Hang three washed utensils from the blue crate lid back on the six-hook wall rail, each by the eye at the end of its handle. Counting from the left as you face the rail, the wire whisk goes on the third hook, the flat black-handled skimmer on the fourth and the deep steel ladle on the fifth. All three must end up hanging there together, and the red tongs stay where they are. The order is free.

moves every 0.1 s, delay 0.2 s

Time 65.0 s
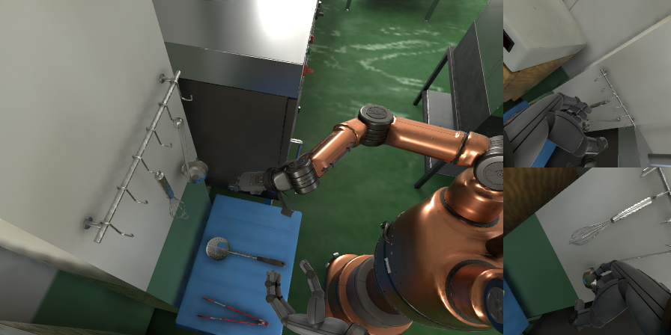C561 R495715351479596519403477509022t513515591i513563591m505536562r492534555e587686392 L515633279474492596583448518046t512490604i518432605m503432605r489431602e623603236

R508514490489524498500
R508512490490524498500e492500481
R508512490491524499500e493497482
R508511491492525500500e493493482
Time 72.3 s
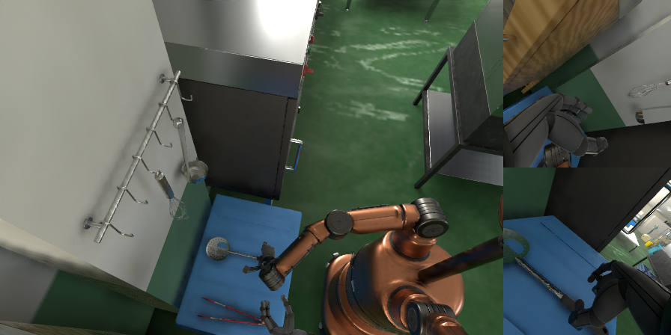C561 R510831334477597505522500597022t513515591i513564591m505536562r492534555e577778349 L515731279474492596583448518046t512490604i518432605m503432605r489431602e623702236

L500500500
R500505500
R501515501
R501524502
R501530502500501500500
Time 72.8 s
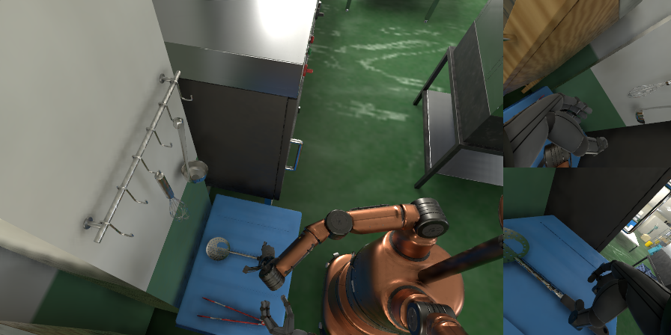C561 R510832334477597505523500597022t513515591i513564591m505536562r492534555e577779349 L515731279474492596583448518046t512490604i518432605m503432605r489431602e622702236

R501530501
R500526500
R500520500
R500513500
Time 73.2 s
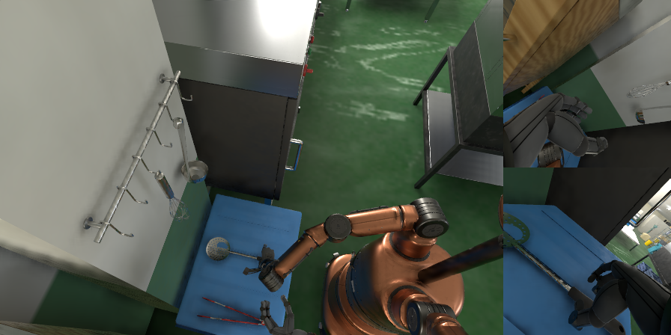C561 R510844334478597506523500597022t513515591i513564591m505536562r492534555e578785347 L515731279474492596583448518046t512490604i518432605m503432605r489431602e622702236

R500507501
hold
hold
hold
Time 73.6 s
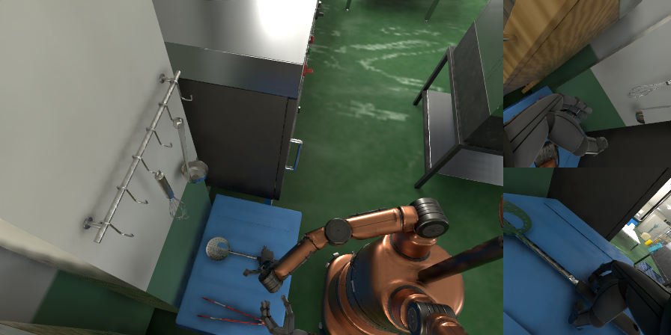C561 R510850334477597506523500597022t513515591i514564591m506536561r492534555e579788345 L515731279474492596583448518046t512490604i518432605m503432605r489431602e622702236

R501503500t501505500i501495500
R501502500
Ri500495500
Ri500495500
Rt500501500i500495500
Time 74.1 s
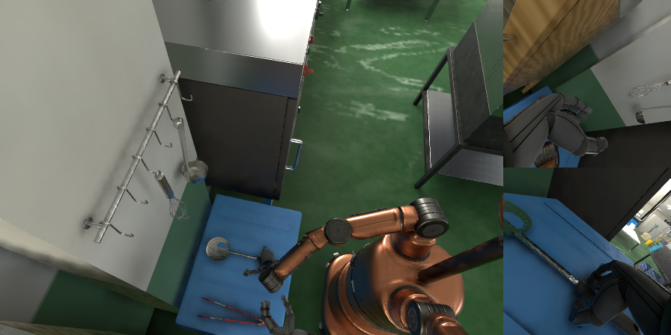C561 R510850334477597506523500597017t514519591i514560591m506536561r492534555e579788345 L515731279474492596583448518046t512490604i518432605m503432605r489431602e622702236

Rt500502500i501495500
Rt500503500i501495500
Rt500504500i500495500
Rt500504500i500495500
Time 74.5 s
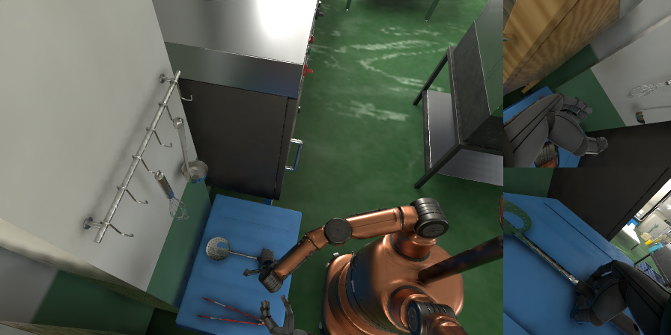C561 R510850335477597506523500597012t514521591i515554591m506536561r492534555e579788345 L515731279474492596583448518046t512490604i518432605m503432605r489431602e622702236

Rt500503498i500496498
Rt501511495i502489493m500500499r500500498
Rt502519490i504483488m500500497
Rt502520489i504482487r500500497
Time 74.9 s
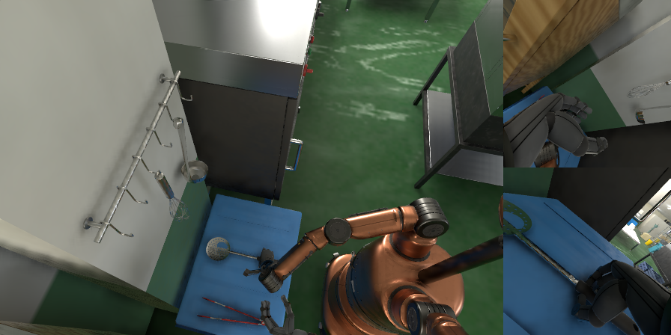C561 R510850335477597506523500597007t514524590i515551592m506536561r492534555e579788345 L515731279474492596583448518046t512490604i518432605m503432605r489431602e622702236

Rt502521489i504481488m500500497
Rr500500498
Rm500500497r500500498
R500499500r500500498
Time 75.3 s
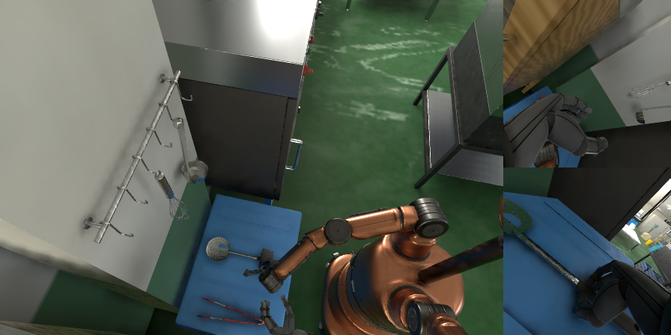C561 R510850334477597505523500597005t515525590i515550591m506537557r492534552e579788345 L515731279474492596583448518046t512490604i518432605m503432605r489431602e622702236

R500492501
R500482501t502518490i504482488m500501498r500501498
R500471500t502514493i503485492r500501498e498488510
R501463500t502510496i502489495m500500498r500501498
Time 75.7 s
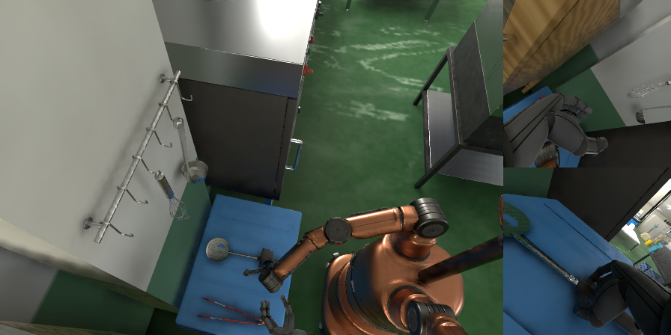C561 R510848334478597506523500597005t514526590i515550591m506537555r492534550e579787346 L515731279474492596583448518046t512490604i518432605m503432605r489431602e622702236

R500464500t502512494i503487493m500501499r500501498
R500469500t501515492i503485490
R501477499t502517491i504483489r500501499
R501483500t502519489i504481487
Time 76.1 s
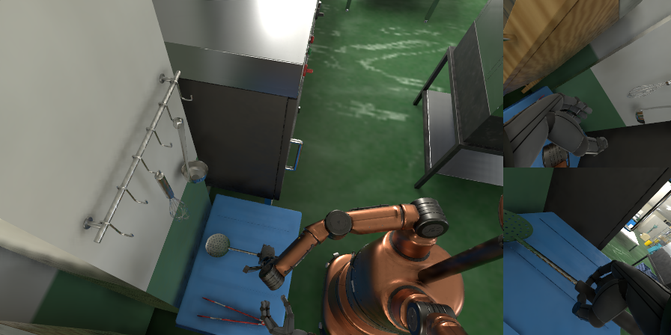C561 R510834334477597505523500597006t515525591i515551592m506538553r491536547e577780350 L515731279474492596583448518046t512490604i518432605m503432605r489431602e622702236

R500491500t502521488i504480486e501491502
hold
hold
hold
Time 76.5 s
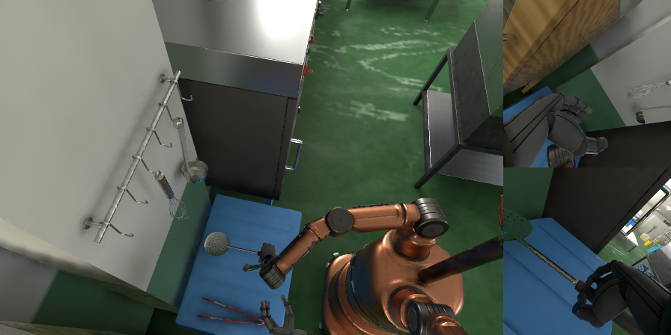C561 R510828334477597506523500597006t515525590i515550591m506538553r491536547e577776351 L515731279474492596583448518046t512490604i518432605m503432605r489431602e622702236

hold
Rr500498504
Rr500499507
Rr500499507
Rr500500508
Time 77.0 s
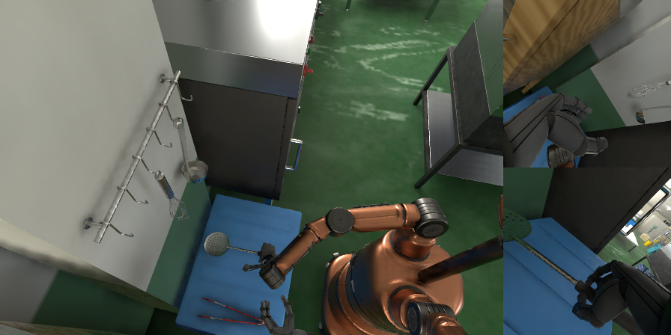C561 R510828334477597505523500597006t515525590i515550591m506538553r491536548e577775351 L515731279474492596583448518046t512490604i518432605m503432605r489431602e623702236

Rr500501508
Rr500502508
Rr500502508
Rr500501507
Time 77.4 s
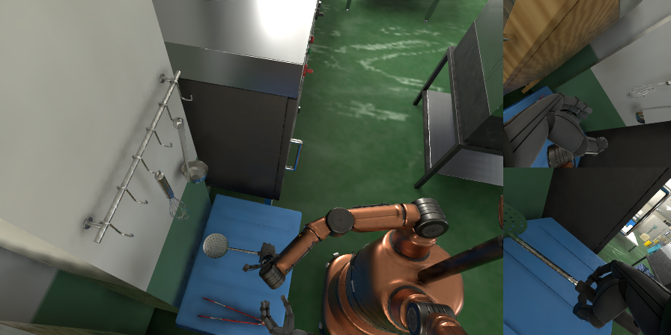C561 R510828334477597505523500597006t514525590i516550591m506538553r492535557e577775351 L515731279474492596583448518046t512490604i518432605m503432605r489431602e623702236

hold
hold
Rr499502507
hold
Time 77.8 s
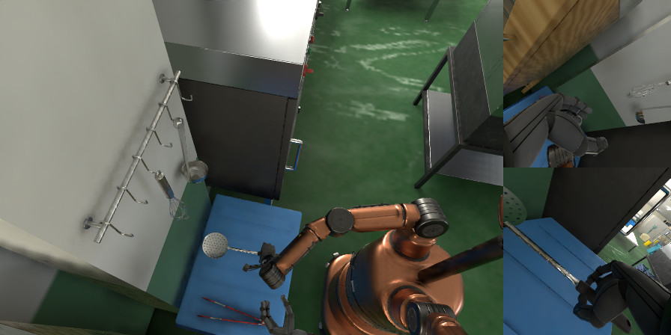C561 R510828334477597505523500597006t513525591i516550591m506538553r492536563e577775351 L515731279474492596583448518046t512490604i518432605m503432605r489431602e623702236

Rr499502507
Rr500501506
hold
Rr501499504
